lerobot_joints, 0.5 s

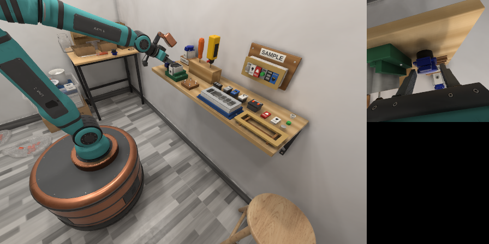R joints -14 -18 132 3 15 -3, 599 136 897, 76 20 -62, -25 97 0, 58. Base. Camera 279 -777 1290, 31 67 -67, 92 -39 4
{"j1.pos": -13.9, "j2.pos": -17.9, "j3.pos": 132.0, "j4.pos": 2.7, "j5.pos": 14.5, "j6.pos": -3.1, "grip.pos": 53, "forward.pos": 0.0, "left.pos": 0.0, "turn_left.pos": 0.0}

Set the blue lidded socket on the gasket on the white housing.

{"j1.pos": -13.9, "j2.pos": -17.9, "j3.pos": 132.0, "j4.pos": 2.8, "j5.pos": 14.4, "j6.pos": -3.2, "grip.pos": 46, "forward.pos": 0.0, "left.pos": 0.0, "turn_left.pos": 0.0}
